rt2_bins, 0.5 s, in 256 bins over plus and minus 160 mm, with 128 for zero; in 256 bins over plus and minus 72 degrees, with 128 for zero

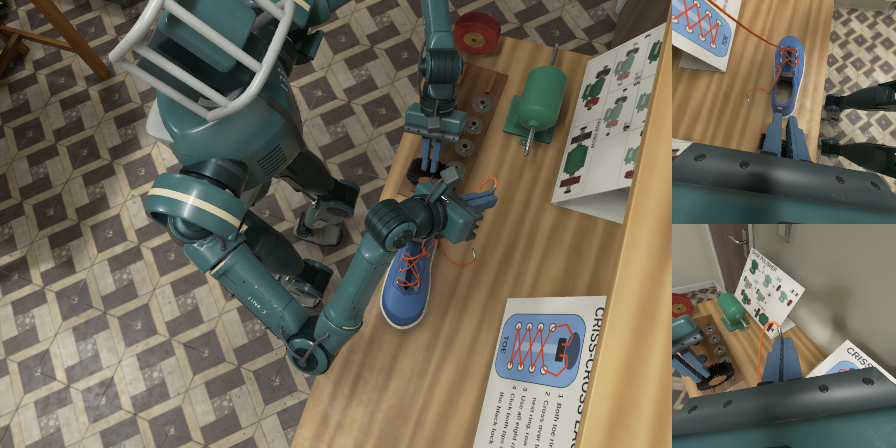R 529 -48 395, 63 59 -50, 77 -52 36, 2. L 411 64 234, 11 -55 -83, -99 5 -16, 8. Base. Camera 471 -415 1252, -19 28 -94, 94 32 -10

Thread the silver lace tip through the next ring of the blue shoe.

0 129 140 122 151 171 105 255 153 132 135 146 88 57 234 128 128 128
